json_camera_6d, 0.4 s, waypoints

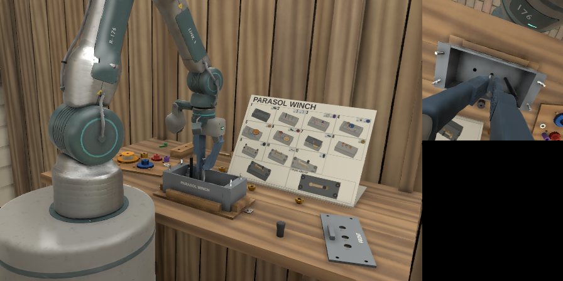R -25 76 1088, -3 96 27, -86 -17 49, 8. Base. Camera 465, 4 -96 -27
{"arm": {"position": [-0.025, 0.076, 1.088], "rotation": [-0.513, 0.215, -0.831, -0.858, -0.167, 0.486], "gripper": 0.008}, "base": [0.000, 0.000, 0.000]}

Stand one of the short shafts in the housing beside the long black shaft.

{"arm": {"position": [-0.026, 0.078, 1.089], "rotation": [-0.513, 0.218, -0.830, -0.858, -0.166, 0.486], "gripper": 0.000}, "base": [0.000, 0.000, 0.000]}
